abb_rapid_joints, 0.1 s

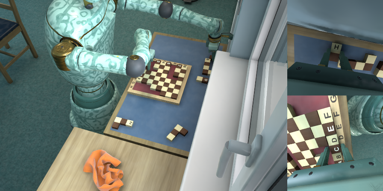R joints 106 1 -104 110 114 -91 46, 357 53 32, 0 -1 -100, -100 1 0, 38. L joints 87 19 -64 42 93 -101 49, 711 250 23, 14 0 -99, -2 -100 0, 30. Torso joints 213. Base. Camera 756 -946 1100, -25 58 -78, 94 33 -5
T_ROB_R: MoveAbsJ [105.7,1.1,-104.4,109.9,113.7,-90.9,46.3], vmax, fine, tool0;
T_ROB_R: g_MoveTo 38.1;
T_ROB_L: MoveAbsJ [87.1,19.2,-63.6,42.3,92.7,-100.7,49.0], vmax, fine, tool0;
T_ROB_L: g_MoveTo 29.7;
Set_torso [213.5];
Set_base [0.0,0.0,0.0];

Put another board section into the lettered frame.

T_ROB_R: g_MoveTo 43.2;
T_ROB_L: MoveAbsJ [87.0,19.2,-63.6,42.0,92.7,-100.6,48.8], vmax, fine, tool0;
T_ROB_L: g_MoveTo 0.0;
